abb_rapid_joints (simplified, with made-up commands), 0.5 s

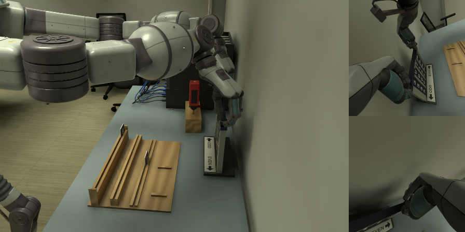R joints 108 5 -92 62 51 -94 102, 904 68 1011, 1 1 -100, 70 -71 0, 17, tips 22 38 153, 31 74 154, 6 77 155. L joints 94 40 -62 62 95 -70 -46, 900 286 1009, 0 1 -100, -50 87 1, 17, tips 22 -39 153, 30 -77 153, 5 -77 154. Torso joints 489. Base. Camera 808 -720 1433, -7 88 -47, 100 8 0
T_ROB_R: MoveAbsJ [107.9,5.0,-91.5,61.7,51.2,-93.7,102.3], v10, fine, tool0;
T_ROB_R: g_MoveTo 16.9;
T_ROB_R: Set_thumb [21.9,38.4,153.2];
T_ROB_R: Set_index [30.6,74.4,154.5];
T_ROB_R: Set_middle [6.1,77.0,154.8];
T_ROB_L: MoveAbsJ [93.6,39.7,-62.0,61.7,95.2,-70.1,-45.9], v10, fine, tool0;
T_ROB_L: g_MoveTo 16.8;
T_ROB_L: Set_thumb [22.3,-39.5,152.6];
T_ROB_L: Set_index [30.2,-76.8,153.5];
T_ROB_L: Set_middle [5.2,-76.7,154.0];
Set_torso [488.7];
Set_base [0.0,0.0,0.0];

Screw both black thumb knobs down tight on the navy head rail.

T_ROB_R: MoveAbsJ [107.3,-1.7,-90.8,49.8,52.8,-102.0,112.0], v100, fine, tool0;
T_ROB_R: g_MoveTo 19.1;
T_ROB_R: Set_thumb [21.9,36.8,153.1];
T_ROB_R: Set_index [30.5,75.1,154.4];
T_ROB_R: Set_middle [6.0,77.6,154.1];
T_ROB_L: MoveAbsJ [95.7,33.8,-60.9,49.2,100.6,-81.6,-68.2], v100, fine, tool0;
T_ROB_L: g_MoveTo 18.9;
T_ROB_L: Set_thumb [22.3,-38.3,152.7];
T_ROB_L: Set_index [30.2,-78.0,153.6];
T_ROB_L: Set_middle [4.9,-77.9,154.2];
Set_torso [490.0];
Set_base [0.2,0.0,0.0];
